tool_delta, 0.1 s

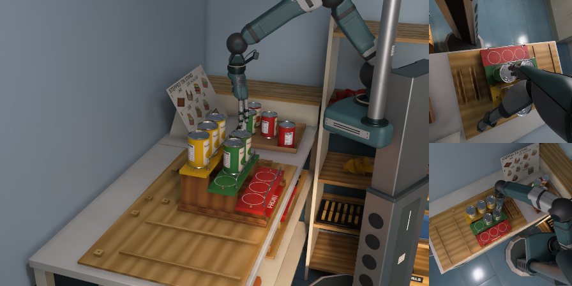R 88 657 1828, -17 80 58, 23 60 -76, 96, tips 20 -13 123, 26 141 99, 4 145 110. Base. Camera 969, 0 41 91, 100 -1 0

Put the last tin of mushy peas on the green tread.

R523469542500499499500t500500500i500500500m500500500 B500500500
